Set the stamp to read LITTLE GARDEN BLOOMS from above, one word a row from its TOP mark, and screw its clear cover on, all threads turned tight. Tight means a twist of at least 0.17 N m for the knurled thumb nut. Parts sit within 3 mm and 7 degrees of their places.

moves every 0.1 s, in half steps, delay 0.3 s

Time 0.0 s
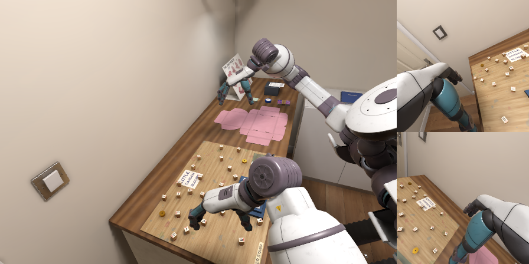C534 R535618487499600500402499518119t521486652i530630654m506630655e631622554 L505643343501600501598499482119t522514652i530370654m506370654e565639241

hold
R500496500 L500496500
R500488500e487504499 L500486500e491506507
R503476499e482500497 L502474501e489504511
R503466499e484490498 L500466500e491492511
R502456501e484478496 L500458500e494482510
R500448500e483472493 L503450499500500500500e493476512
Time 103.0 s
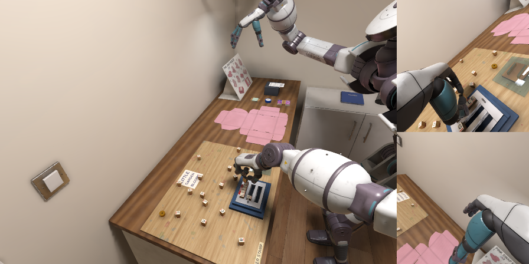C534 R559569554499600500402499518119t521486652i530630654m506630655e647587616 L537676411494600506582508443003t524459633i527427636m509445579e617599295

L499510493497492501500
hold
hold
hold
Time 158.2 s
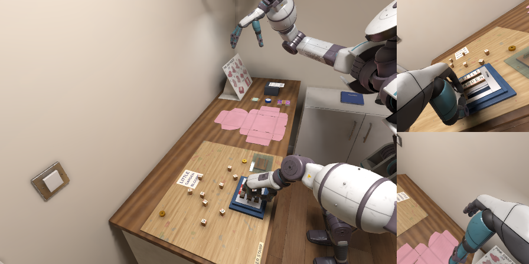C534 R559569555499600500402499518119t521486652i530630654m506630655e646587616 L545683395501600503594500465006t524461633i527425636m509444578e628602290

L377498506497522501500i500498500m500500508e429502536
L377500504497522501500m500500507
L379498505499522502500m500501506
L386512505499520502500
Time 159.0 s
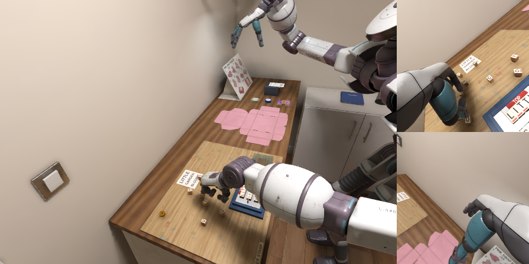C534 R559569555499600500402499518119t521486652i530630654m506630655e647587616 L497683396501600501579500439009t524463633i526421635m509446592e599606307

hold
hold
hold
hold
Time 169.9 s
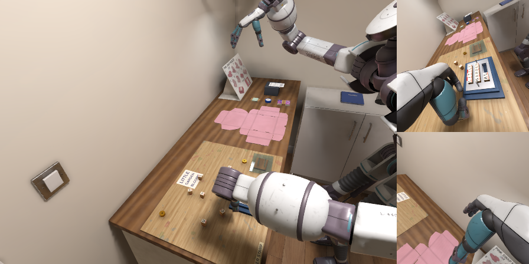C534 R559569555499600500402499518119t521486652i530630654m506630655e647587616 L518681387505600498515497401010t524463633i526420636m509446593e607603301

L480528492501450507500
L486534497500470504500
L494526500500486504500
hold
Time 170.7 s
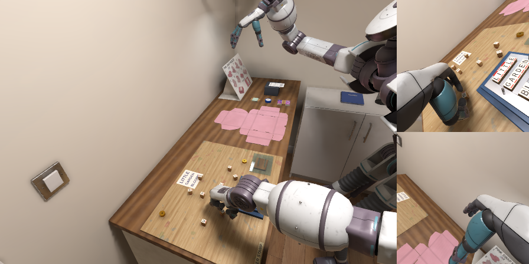C534 R559569555499600500402499518119t521486652i530630654m506630655e646587616 L510688384500600501570501429010t524463633i526420636m509446593e612603298

L490520520
L491520516
L496514505
L500508500
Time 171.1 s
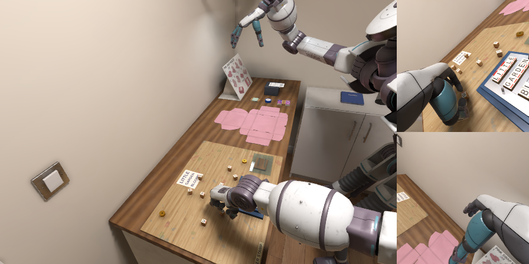C534 R559569555499600500402499518119t521486652i530630654m506630655e647587616 L509689385500600501570500429010t524463633i526420635m509446593e610604299

hold
hold
hold
Lt500499500i500501500
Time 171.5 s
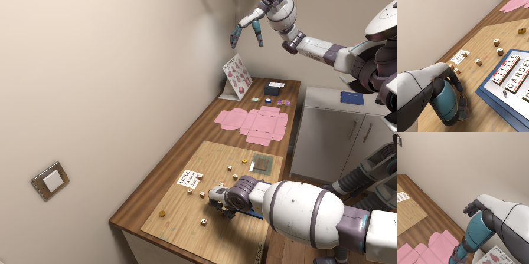C534 R559569555499600500402499518119t521486652i530630654m506630655e646587616 L508692387500600501570500429010t524464633i526420635m509446593e609604300

Lt500495500i500505500
hold
Li500505500
Lt500498500i500505500
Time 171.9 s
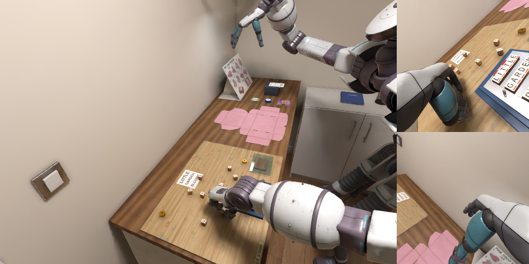C534 R559569555499600500402499518119t521486652i530630654m506630655e646587616 L508692387500600501570500429010t524463633i526421635m509446593e609604300

Lt500498500i500505500
Lt500502500i500501500
Lt501498498i501502498m500500498
Lt501495497i501504497m500501496
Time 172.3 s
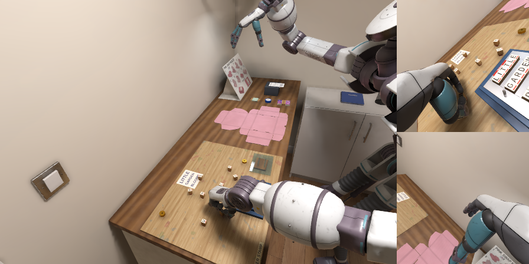C534 R559569555499600500402499518119t521486652i530630654m506630655e647587616 L508692386500600501570500429003t524459633i527426636m509446593e609604300

Lt501494497i501505497
L500498500t501493497i501507497m500500496
L500484500m500500496
L500464500500502500500m500500496e504484495
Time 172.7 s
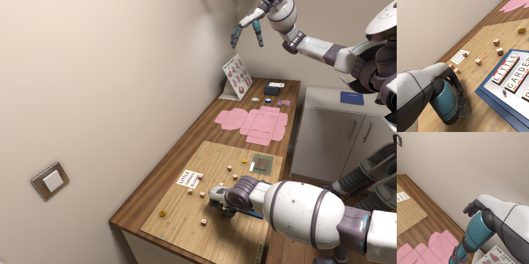C534 R559569555499600500402499518119t521486652i530630654m506630655e647587616 L508692386500600501570500429003t524460633i527427635m509446590e609604300

L506444502500512500500m500500496e504478495
L513432505499524497500
L524446510498544495500m500500496
L533466514498564495500
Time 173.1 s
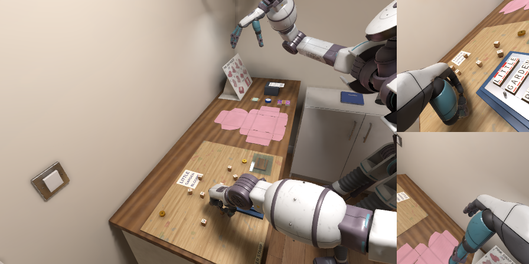C534 R559569555499600500402499518119t521486652i530630654m506630655e646587616 L509687387500600501569500428003t524460633i527427635m509446585e610602299

L539486516498574495500m500500496
L540494519496580494500
L542500519495582496500m500499498e454504533
L544500520495584496500e453502535
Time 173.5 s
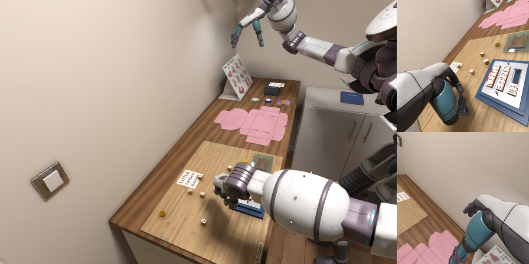C534 R559569555499600500402499518119t521486652i530630654m506630655e646587616 L514676389501600499538498407003t524460633i527427635m509446581e608601300

L544500518493584495500e449504540
L544502518493582497500e448506542
L542500519492582499500e454500539
L543500517492582499500e455500540
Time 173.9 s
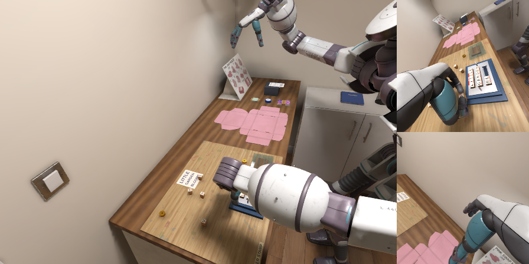C534 R559569555499600500402499518119t521486652i530630654m506630655e646587616 L524676393500600495477495403003t524460633i527427635m509445579e598602307

L543500517492582499500e458500539
L546502519494584500500e463500537
L547502517493584501500e467496534
L545502516493582501500
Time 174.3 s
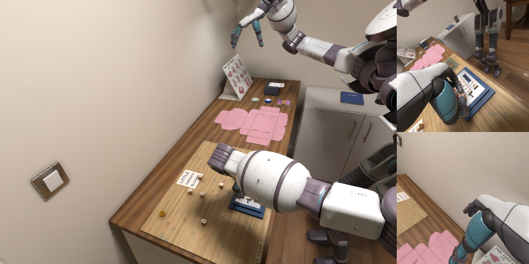C534 R559569555499600500402499518119t521486652i530630654m506630655e646587616 L533676396495599491426490434003t524460633i527427635m509445579e590602314

L545508516495582502500
L543510516497582503500e480498522
L536516513497566503500
L523522507497542503500
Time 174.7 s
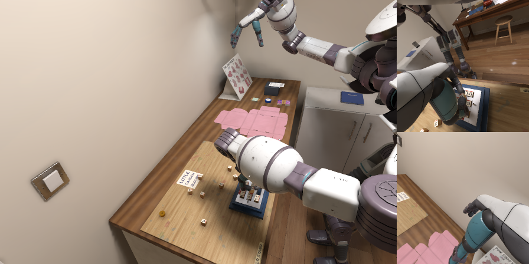C534 R559569555499600500402499518119t521486652i530630654m506630655e646587616 L542676400487599494401487490003t524460633i527427635m509445579e585602320

L512522503497522501500
L504510502
hold
hold
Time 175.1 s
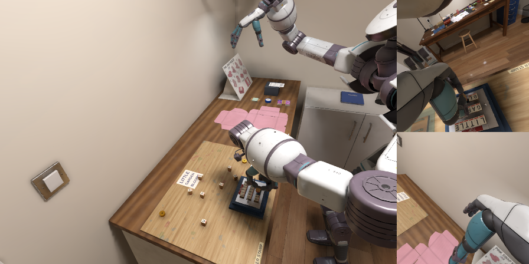C534 R559569555499600500402499518119t521486652i530630654m506630655e646587616 L549680403483599498407484532003t524460633i527427635m509445579e583603322

L499506502
L497512501502498501500
L498518499
L498520499
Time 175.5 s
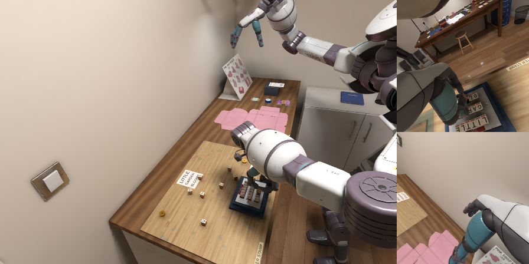C534 R559569555499600500402499518119t521486652i530630654m506630655e646587616 L549681403483599498407484533003t524460633i527427635m509445579e582603323

L500518500
L500514500
L500510500
L502506501
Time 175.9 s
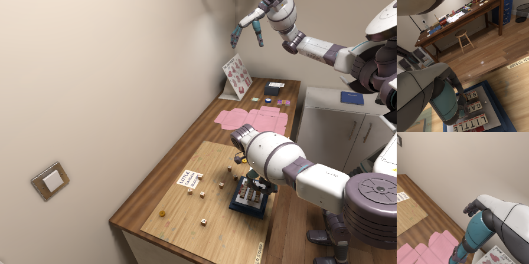C534 R559569555499600500402499518119t521486652i530630654m506630655e646587616 L549685403483598499407484532003t524460633i527427635m509445579e582605323

L503502499499500497500
L501500498497500492500
L498500499495500487500
L497502501493500486500
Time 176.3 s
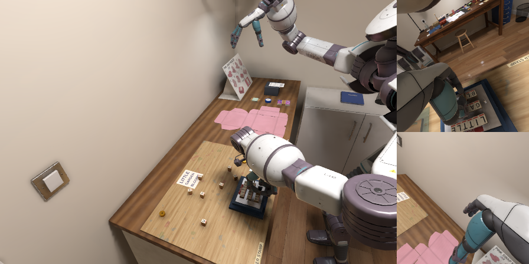C534 R559569555499600500402499518119t521486652i530630654m506630655e646587616 L549686403483599499407484532003t524460633i527427635m509445579e582606323

L497504503495500491500
L498504499
L498504495504500502500
L497506492506500502500
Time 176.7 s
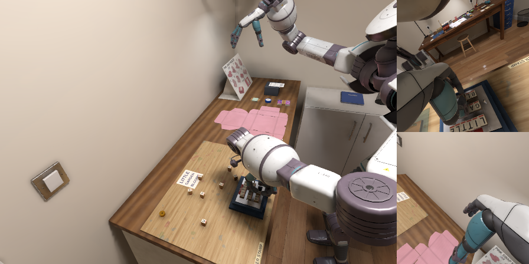C534 R559569555499600500402499518119t521486652i530630654m506630655e646587616 L549687403492600495406494533003t524460633i527427635m509445579e579607327

L498506495503500503500
hold
hold
L498500504501500498500
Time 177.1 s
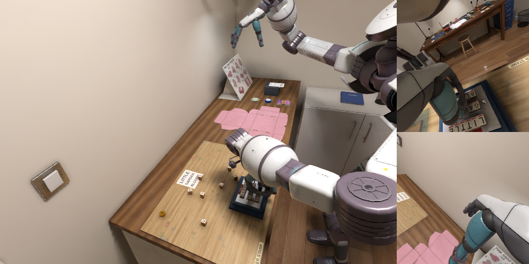C534 R560569555499600500402499518119t521486652i530630654m506630655e646587616 L549687402491600497406492533003t524460633i527427635m509445579e581607325

L500498506e493490508
L498498506e493490508
Le496496505
L498500499
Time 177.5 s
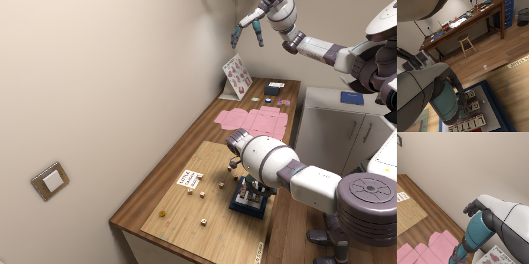C534 R559569555499600500402499518119t521486652i530630654m506630655e646587616 L549687403491600497406492533003t524460633i527427635m509445579e580606325

L498504499
L500504496502500505500
L501506492503500508500
hold
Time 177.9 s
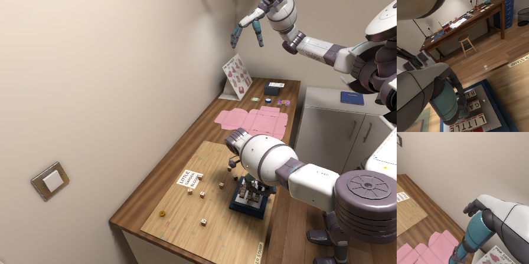C534 R559569555499600500402499518119t521486652i530630654m506630655e646587616 L548687403491600497406492533003t524460633i527427635m509445579e580605326

hold
hold
hold
L500496500
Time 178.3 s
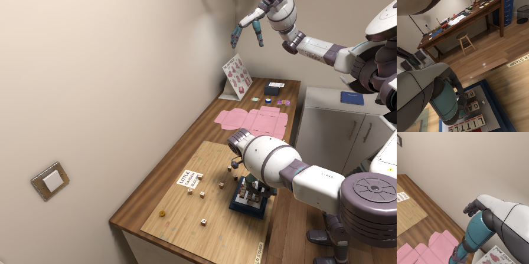C534 R559569555499600500402499518119t521486652i530630654m506630655e646587616 L548687402487599499406488533003t524460633i527427635m509445579e582605324

L500492500
L500488500
L500486500499500502500
L501484503500500506500
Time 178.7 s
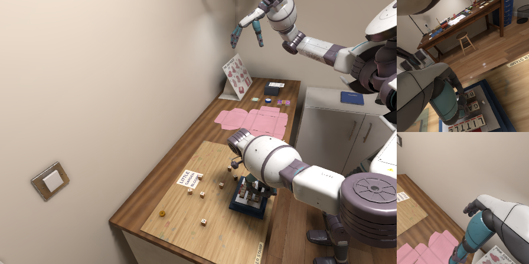C534 R559569555499600500402499518119t521486652i530630654m506630655e646587616 L548687402487599499406488533003t524460633i527427635m509445579e582605324

L505484504503500510500
L505482504503500510500
L504482502503500508500
L502488501502500505500
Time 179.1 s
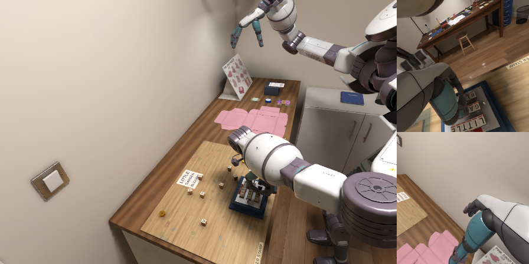C534 R559569555499600500402499518119t521486652i530630654m506630655e646587616 L548684402484599499407486533003t524460633i527427635m509445579e583604322

hold
hold
hold
L498486499
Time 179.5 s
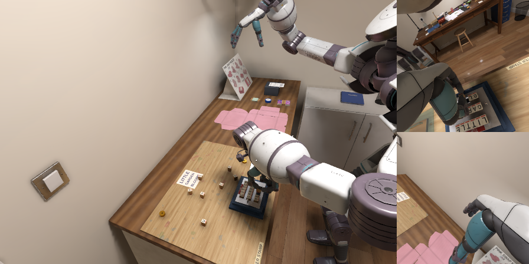C534 R559569555499600500402499518119t521486652i530630654m506630655e646587616 L549680403479598501407480532003t524460633i527427635m509445579e584603321

L493472491498500499500
L471476460492500494500
L447488429486500488500e501484498
L434496413482500486500e493464506
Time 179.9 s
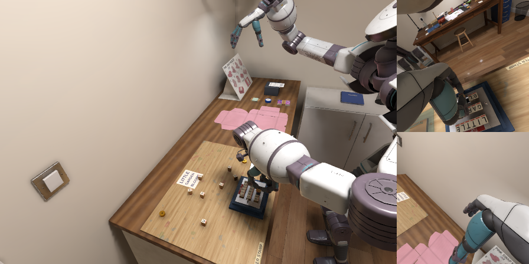C534 R559569555499600500402499518119t521486652i530630654m506630655e646587616 L548678403479598501407480532003t524460633i527427635m509445579e584602320

L433502410482500486500e485444515
L439514417481498488500e480444522
L446526430484498491500e479472526
L463548453489500495500t500493498m500499500e483504521
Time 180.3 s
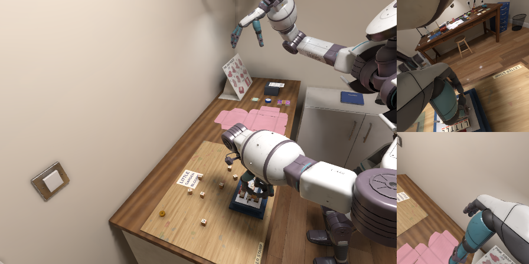C534 R559569554499600500402499518119t521486652i530630654m506630655e647587616 L538676387488599491406492534003t524460633i527427635m509445579e583595322

L479560472493502497500e487520516
L491558485e488522514
L495542496
L499520502
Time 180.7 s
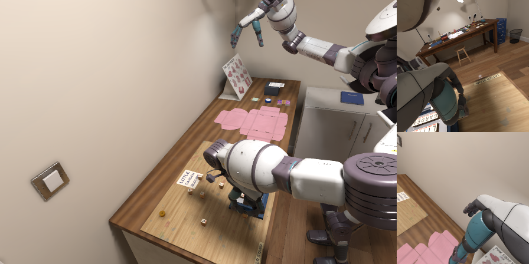C534 R559569555499600500402499518119t521486652i530630654m506630655e647587616 L528684373495598482406501533004t524460633i527427635m509445579e579593326

hold
hold
hold
hold
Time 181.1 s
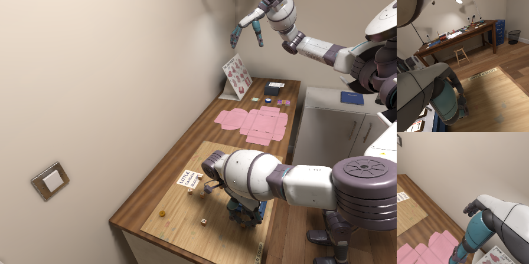C534 R559569555499600500402499518119t521486652i530630654m506630655e646587616 L528691372495598481406502534004t524460633i527427635m509444579e578596327

L500506500
L500508500
L500508500
L500506500
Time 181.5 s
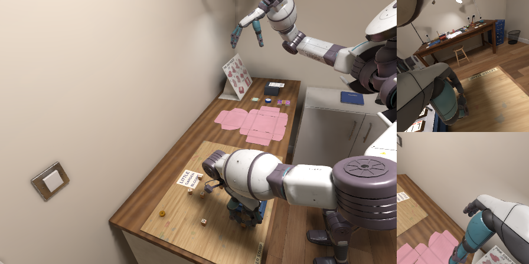C534 R559569555499600500402499518119t521486652i530630654m506630655e646587616 L528691372495598481406502534004t524460633i527427635m509444579e578596327

L500506500
L500500500
hold
hold
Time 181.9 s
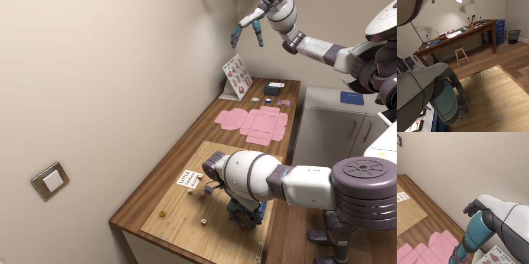C534 R559569555499600500402499518119t521486652i530630654m506630655e646587616 L528693372495598481406502534004t524459633i527427635m509444579e578596328

hold
hold
hold
Lt501497499i501504498
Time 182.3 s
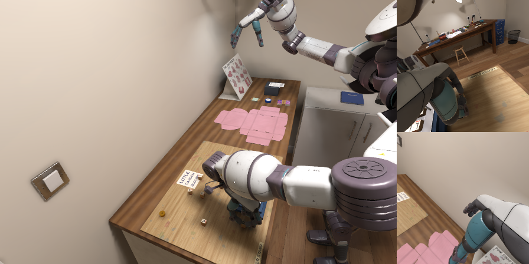C534 R559569555499600500402499518119t521486652i530630654m506630655e646587616 L528693372495598481406502534004t524459633i527427635m509444579e578596328

Lt501500500i500501500
Lt500501500i500499500
hold
Lt500502500i500498500
Lt500503500i500496500m500501503
Lt500506500i499493500m500501507
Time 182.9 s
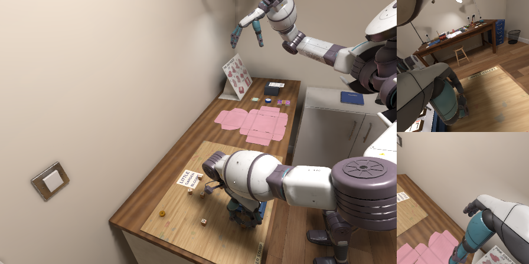C534 R559569555499600500402499518119t521486652i530630654m506630655e646587616 L528693372495598481406502534005t524460633i527426635m509444579e578596328

Lt500506501i499492500m500500507
Lt500504500m500500508
Lm500500507
Lm500501506
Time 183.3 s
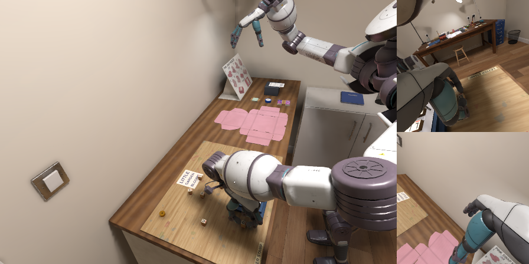C534 R559569555499600500402499518119t521486652i530630654m506630655e646587616 L528693372495598481406502534012t524465634i526420636m509445585e578596328

hold
hold
L500498500
L500490500
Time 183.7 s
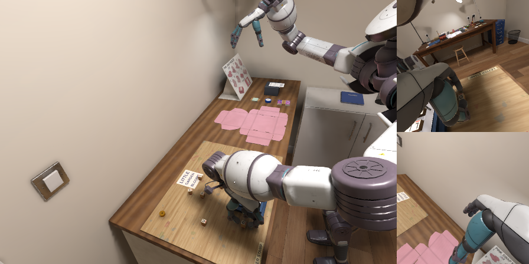C534 R559569555499600500402499518119t521486652i530630654m506630655e646587616 L528693372495598481406502534015t524467633i526417636m509446592e578596328

L500478500
L500470500
L500468500
L500476500
L500490500
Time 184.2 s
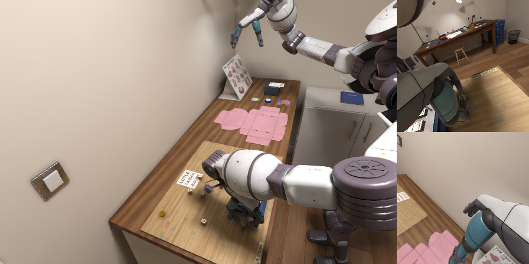C534 R559569555499600500402499518119t521486652i530630654m506630655e646587616 L528689372495598481406502534015t524467633i526417636m509446592e579595327

hold
hold
L500484500
L500468500500492500500
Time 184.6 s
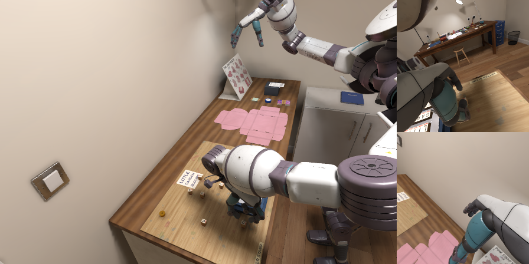C534 R559569555499600500402499518119t521486652i530630654m506630655e646587616 L528685372495598481406502534015t524467633i526417636m509446592e579594326

L500472500502464501500e504488495
L501490498504436500500
L498498495504422500500
L498504495506418500500e525512471
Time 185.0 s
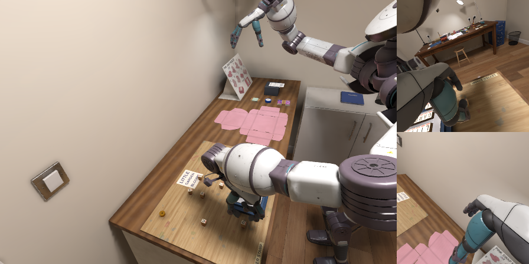C534 R559569555499600500402499518119t521486652i530630654m506630655e646587616 L528681372496598481404501529015t524467633i526417636m509446592e580592325

L500502496507418503500
L502500496507418503500
L503500497506418502500e548506451
L502502496505418504500
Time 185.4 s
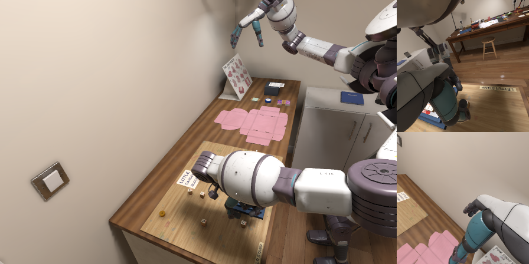C534 R559569555499600500402499518119t521486652i530630654m506630655e646587616 L528681372506599484404501471015t524467633i526417636m509446592e585595319

L499500497506418507500
L502502496506418507500
L504502495504418506500e578498441
L503502497504418506500
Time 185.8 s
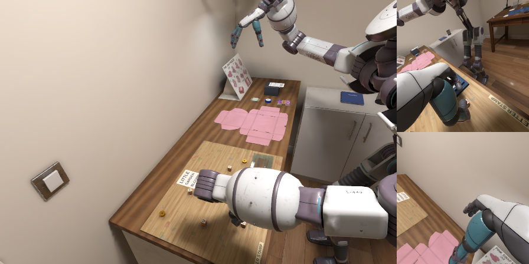C534 R559569555499600500402499518119t521486652i530630654m506630655e646587616 L528680372511599491438500421015t524467633i526417636m509446592e596596308

L503500499503418508500
L505502498501418509500
L503500497501422509500
L503500497501424507500
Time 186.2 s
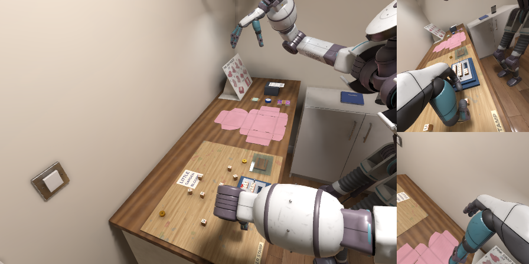C534 R559569555499600500402499518119t521486652i530630654m506630655e647587616 L528680371510599499495499400015t524467633i526417636m509446592e613596297

L503502499500430506500
L502504501498438506500
L502506501498444506500
L502510501498446506500
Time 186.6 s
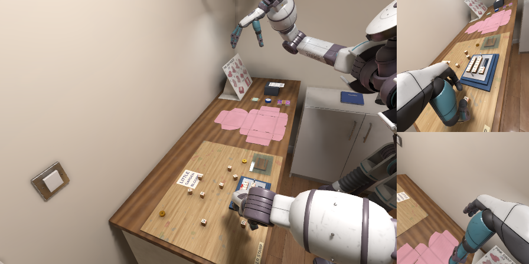C534 R559569555499600500402499518119t521486652i530630654m506630655e647587616 L529681371506600502551499414015t524467633i526417636m509446592e629596289

L502514501498446506500
L500516500498448506500
L500522500498458504500
L500528500498470504500
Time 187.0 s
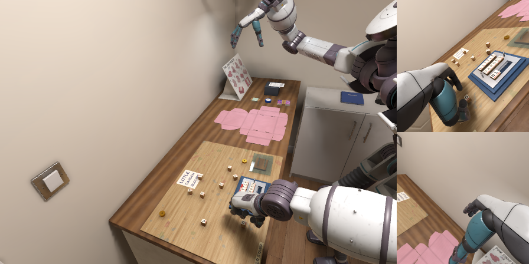C534 R559569555499600500402499518119t521486652i530630654m506630655e647587616 L529682371503600502582499442015t524467633i526417636m509446592e634597287

L500524500497484501500
hold
hold
hold
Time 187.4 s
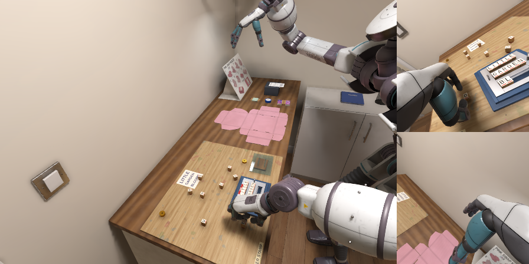C534 R559569555499600500402499518119t521486652i530630654m506630655e647587616 L529687371501600502594500467015t524467633i526417636m509446592e633598288

hold
hold
L502502501
hold
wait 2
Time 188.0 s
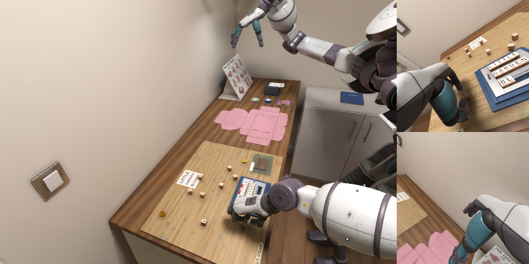C534 R559569555499600500402499518119t521486652i530630654m506630655e647587616 L529688371501600501595500468015t524467633i526417636m509446592e633598288

L493510508500502500500t500497500i500503500e486496503
L485518515499506502500t500498499i500502499e472496510
L487518512t500496498i500504498m500500498
L495516502t500498500i500501500m500500501
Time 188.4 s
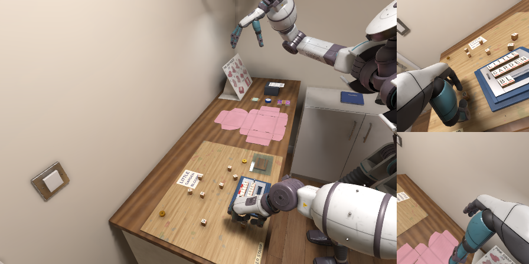C534 R559569555499600500402499518119t521486652i530630654m506630655e646587616 L529689371501600501594500467014t524466633i526417636m509446592e632597288

Lt499500500i500502500m499500500
Lt500498499i500504499m500500498
Lt500500501i500500501m500500501
Lt500500501i500499501
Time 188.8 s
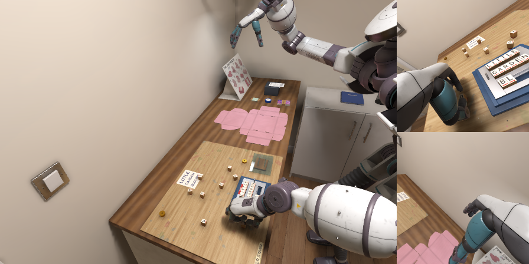C534 R559569555499600500402499518119t521486652i530630654m506630655e646587616 L527692373500600501594500465010t524463633i526420635m509446592e629598289

Li500500501
Lt500496500i501505500
Lt500495500
Lt500495500i500505500
